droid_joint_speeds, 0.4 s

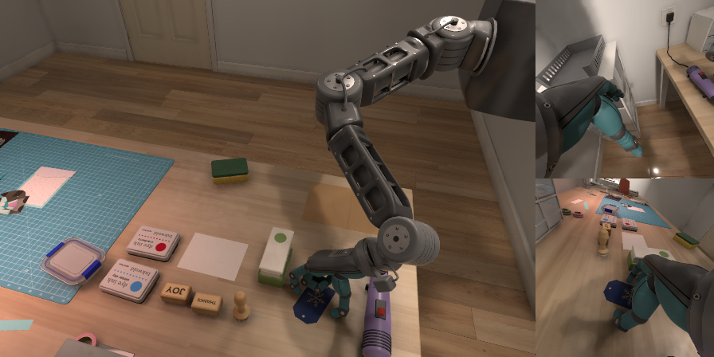R joints 75 49 -86 80 -135 100 -32, 622 -444 7, 32 -11 -94, -35 -94 -1, 40, tips 16 9 116, 15 85 116, 6 44 75, -10 40 66. L joints 91 22 -82 120 57 -96 115, 448 -51 175, 5 -29 -96, -96 -26 3, 96, tips 15 12 123, 21 -106 124, 4 -106 125, -13 -107 122. Torso joints 261. Camera 969 -446 622, -72 -19 -67, -26 97 0

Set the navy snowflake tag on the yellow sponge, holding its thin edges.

[0.00, 0.00, 0.00, 0.00, 0.00, 0.00, 0.00, 0.69, 0.002, 0.020, -0.026, 0.005, -0.021, -0.024, 0.000, 0.000, 0.000, 0.000, 0.000, 0.000, 0.00, -0.01, 0.00, -0.01, 0.00, 0.00, 0.00, 0.00, 0.000, 0.000, 0.000, 0.000, 0.000, 0.000, 0.000, 0.000, 0.000, 0.000, 0.000, 0.000, 0.000]
